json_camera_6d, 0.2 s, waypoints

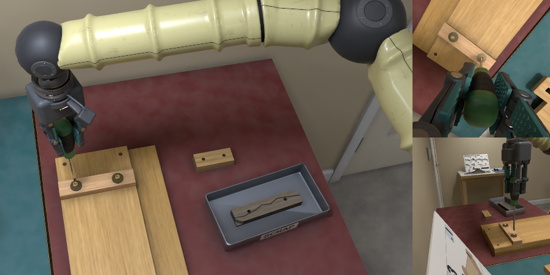R -263 -3 1021, -8 56 82, -82 44 -38, 28. Base. Camera 1099, 8 -57 -82
{"arm": {"position": [-0.263, -0.003, 1.021], "rotation": [0.573, 0.702, -0.423, -0.815, 0.436, -0.381], "gripper": 0.028}, "base": [0.000, 0.000, 0.000]}

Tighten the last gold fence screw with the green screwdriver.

{"arm": {"position": [-0.265, 0.004, 1.031], "rotation": [0.594, 0.690, -0.413, -0.800, 0.454, -0.392], "gripper": 0.018}, "base": [0.000, 0.000, 0.000]}
